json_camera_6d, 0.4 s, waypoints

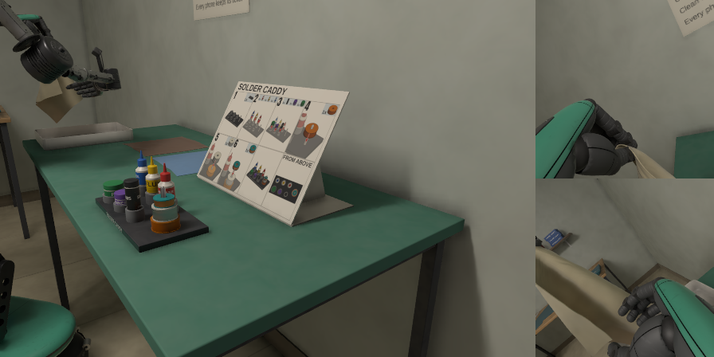R -736 -349 1445, -97 23 8, 0 -31 95, 36, tips 15 22 124, 21 72 125, 4 72 125, -13 73 122, -28 75 109. L -828 -521 1449, 43 64 64, -35 77 -53, 0, tips 15 -42 125, 22 -52 126, 4 -45 124, -12 -47 122, -27 -49 110. Base. Camera 334, 0 -95 -30
{"right": {"position": [-0.736, -0.349, 1.445], "rotation": [-0.242, -0.922, -0.303, 0.004, -0.313, 0.950], "gripper": 0.036, "thumb": [0.015, 0.022, 0.124], "index": [0.021, 0.072, 0.125], "middle": [0.004, 0.072, 0.125], "ring": [-0.013, 0.073, 0.122], "little": [-0.028, 0.075, 0.109]}, "left": {"position": [-0.828, -0.521, 1.449], "rotation": [0.830, -0.006, -0.558, -0.352, 0.770, -0.532], "gripper": 0.000, "thumb": [0.015, -0.042, 0.125], "index": [0.022, -0.052, 0.126], "middle": [0.004, -0.045, 0.124], "ring": [-0.012, -0.047, 0.122], "little": [-0.027, -0.049, 0.110]}, "base": [0.000, 0.000, 0.000]}

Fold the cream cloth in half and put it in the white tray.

{"right": {"position": [-0.770, -0.346, 1.441], "rotation": [-0.243, -0.924, -0.295, 0.038, -0.313, 0.949], "gripper": 0.036, "thumb": [0.015, 0.021, 0.124], "index": [0.021, 0.072, 0.125], "middle": [0.004, 0.072, 0.125], "ring": [-0.013, 0.074, 0.122], "little": [-0.028, 0.075, 0.109]}, "left": {"position": [-0.828, -0.521, 1.449], "rotation": [0.832, -0.007, -0.554, -0.349, 0.770, -0.534], "gripper": 0.000, "thumb": [0.020, -0.079, 0.105], "index": [0.018, -0.028, 0.115], "middle": [0.006, -0.037, 0.120], "ring": [-0.012, -0.048, 0.122], "little": [-0.027, -0.049, 0.110]}, "base": [0.000, 0.000, 0.001]}
